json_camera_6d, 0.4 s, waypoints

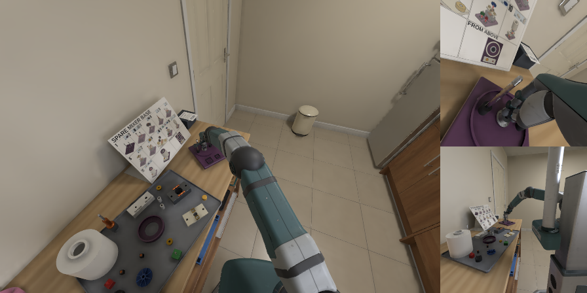R -98 -3 1031, -4 65 76, -34 -72 60, 0, tips 14 49 121, 24 45 124, 4 47 123. Base. Camera 780, 0 -70 -71
{"arm": {"position": [-0.098, -0.003, 1.031], "rotation": [-0.940, 0.235, -0.249, -0.340, -0.721, 0.604], "gripper": 0.000, "thumb": [0.014, 0.049, 0.121], "index": [0.024, 0.045, 0.124], "middle": [0.004, 0.047, 0.123]}, "base": [0.000, 0.000, 0.000]}

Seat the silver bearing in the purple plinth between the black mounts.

{"arm": {"position": [-0.096, -0.016, 1.015], "rotation": [-0.939, 0.239, -0.247, -0.343, -0.707, 0.618], "gripper": 0.000, "thumb": [0.018, 0.069, 0.111], "index": [0.020, 0.036, 0.119], "middle": [0.005, 0.037, 0.118]}, "base": [0.000, 0.000, 0.001]}
